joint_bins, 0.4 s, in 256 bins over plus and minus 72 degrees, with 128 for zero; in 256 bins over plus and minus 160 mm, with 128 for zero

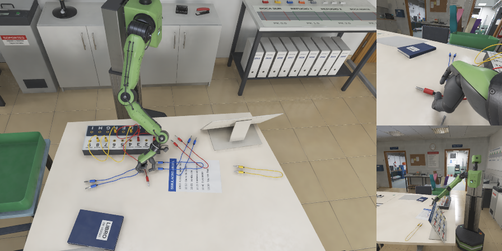R joints -7 43 63 -81 156, 247 -659 29, 18 -46 -87, -88 -48 7, 13, tips 17 27 106, 18 67 107, 7 44 74, -10 40 66. Torso joints 769. Base. Camera 525 -1349 1358, -7 63 -77, 97 22 8

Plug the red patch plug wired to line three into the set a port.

138 127 111 139 122 34 128 128 128 128 128 128 128 128 128 128 128 128 128 128 128 128
